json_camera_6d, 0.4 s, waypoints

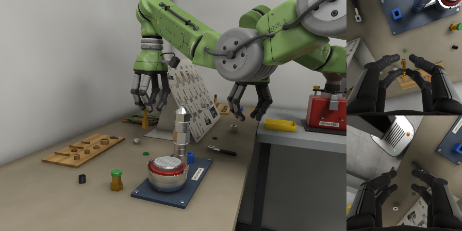R 217 -2 784, -3 97 22, -99 0 -16, 31, tips 18 -23 146, 18 24 147, -18 24 147, -18 -24 147. L -64 -27 747, -5 98 21, -64 13 -76, 18, tips 19 17 147, 18 -17 146, -18 -9 146, -18 9 147. Base. Camera 287, 3 -97 -22
{"right": {"position": [0.217, -0.002, 0.784], "rotation": [0.155, 0.226, -0.962, -0.987, 0.002, -0.159], "gripper": 0.031, "thumb": [0.018, -0.023, 0.146], "index": [0.018, 0.024, 0.147], "middle": [-0.018, 0.024, 0.147], "ring": [-0.018, -0.024, 0.147]}, "left": {"position": [-0.064, -0.027, 0.747], "rotation": [0.766, 0.173, -0.619, -0.641, 0.130, -0.756], "gripper": 0.018, "thumb": [0.019, 0.017, 0.147], "index": [0.018, -0.017, 0.146], "middle": [-0.018, -0.009, 0.146], "ring": [-0.018, 0.009, 0.147]}, "base": [0.000, 0.000, 0.000]}

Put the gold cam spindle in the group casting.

{"right": {"position": [0.217, -0.002, 0.784], "rotation": [0.155, 0.225, -0.962, -0.987, 0.002, -0.159], "gripper": 0.031, "thumb": [0.018, -0.024, 0.146], "index": [0.018, 0.024, 0.147], "middle": [-0.018, 0.023, 0.147], "ring": [-0.018, -0.024, 0.147]}, "left": {"position": [-0.048, -0.027, 0.740], "rotation": [0.928, 0.117, -0.353, -0.369, 0.176, -0.913], "gripper": 0.018, "thumb": [0.019, 0.018, 0.146], "index": [0.018, -0.017, 0.146], "middle": [-0.018, 0.002, 0.141], "ring": [-0.018, -0.002, 0.142]}, "base": [0.000, 0.000, 0.000]}
